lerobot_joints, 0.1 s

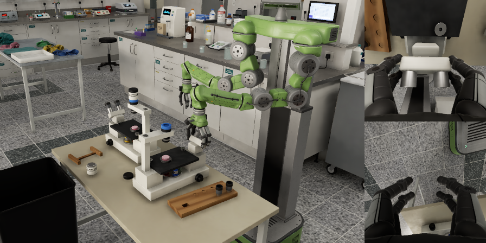R joints 75 -27 82 51 130 134 -24, 179 -572 161, 0 0 -100, 20 98 0, 50, tips 19 -33 147, 18 33 146, -18 33 146, -18 -33 146. L joints -33 7 67 28 134 128 -103, 502 -76 184, 0 0 -100, 0 -100 0, 93, tips 18 55 147, 18 -54 147, -18 -54 146, -18 55 147. Torso joints 716. Base. Camera 1575 1134 976, -57 -72 -39, -79 62 2
{"right_j1.pos": 75.5, "right_j2.pos": -27.1, "right_j3.pos": 81.8, "right_j4.pos": 51.3, "right_j5.pos": 130.4, "right_j6.pos": 134.1, "right_j7.pos": -23.8, "right_grip.pos": 39, "right_thumb_x.pos": 18.7, "right_thumb_y.pos": -32.9, "right_thumb_z.pos": 146.6, "right_index_x.pos": 18.4, "right_index_y.pos": 32.7, "right_index_z.pos": 146.4, "right_middle_x.pos": -18.4, "right_middle_y.pos": 32.7, "right_middle_z.pos": 146.4, "right_ring_x.pos": -18.4, "right_ring_y.pos": -32.6, "right_ring_z.pos": 146.4, "left_j1.pos": -32.9, "left_j2.pos": 7.4, "left_j3.pos": 67.0, "left_j4.pos": 28.3, "left_j5.pos": 134.1, "left_j6.pos": 128.1, "left_j7.pos": -103.1, "left_grip.pos": 74, "left_thumb_x.pos": 18.4, "left_thumb_y.pos": 54.6, "left_thumb_z.pos": 147.0, "left_index_x.pos": 18.4, "left_index_y.pos": -54.4, "left_index_z.pos": 147.3, "left_middle_x.pos": -18.4, "left_middle_y.pos": -54.1, "left_middle_z.pos": 146.3, "left_ring_x.pos": -18.4, "left_ring_y.pos": 54.9, "left_ring_z.pos": 147.1, "t1.pos": 715.8, "forward.pos": 0.0, "left.pos": 0.0, "turn_left.pos": 0.0}

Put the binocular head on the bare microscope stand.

{"right_j1.pos": 75.5, "right_j2.pos": -27.1, "right_j3.pos": 81.7, "right_j4.pos": 51.3, "right_j5.pos": 130.4, "right_j6.pos": 134.1, "right_j7.pos": -23.8, "right_grip.pos": 40, "right_thumb_x.pos": 18.7, "right_thumb_y.pos": -33.4, "right_thumb_z.pos": 146.6, "right_index_x.pos": 18.4, "right_index_y.pos": 33.4, "right_index_z.pos": 146.4, "right_middle_x.pos": -18.4, "right_middle_y.pos": 33.4, "right_middle_z.pos": 146.5, "right_ring_x.pos": -18.4, "right_ring_y.pos": -33.4, "right_ring_z.pos": 146.4, "left_j1.pos": -33.1, "left_j2.pos": 7.4, "left_j3.pos": 66.2, "left_j4.pos": 28.6, "left_j5.pos": 134.5, "left_j6.pos": 127.3, "left_j7.pos": -102.5, "left_grip.pos": 62, "left_thumb_x.pos": 18.4, "left_thumb_y.pos": 35.1, "left_thumb_z.pos": 146.5, "left_index_x.pos": 18.4, "left_index_y.pos": -25.9, "left_index_z.pos": 145.3, "left_middle_x.pos": -18.4, "left_middle_y.pos": -25.6, "left_middle_z.pos": 143.8, "left_ring_x.pos": -18.4, "left_ring_y.pos": 25.9, "left_ring_z.pos": 145.1, "t1.pos": 716.0, "forward.pos": 0.0, "left.pos": 0.0, "turn_left.pos": 0.0}
